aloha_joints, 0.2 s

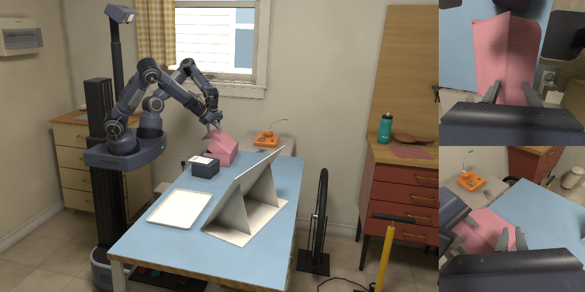R joints -18 40 24 107 -97 23 71, 498 111 227, 56 46 -69, 68 -73 6, 14. L joints 46 37 62 112 -62 65 -43, 432 233 159, 9 0 -100, -100 -3 -9, 50. Torso joints 564. Base. Camera 1003 -1628 776, -26 90 -34, 96 28 1
[0.808, 0.649, 1.080, 1.959, -1.078, 1.133, -0.753, 0.46, -0.310, 0.705, 0.419, 1.876, -1.696, 0.399, 1.240, 0.13, 0.564, 0.000, 0.000, 0.000]

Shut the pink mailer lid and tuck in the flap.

[0.807, 0.650, 1.080, 1.958, -1.077, 1.133, -0.755, 0.46, -0.196, 0.780, 0.545, 1.740, -1.303, 0.413, 0.667, 0.13, 0.563, 0.000, 0.000, 0.000]
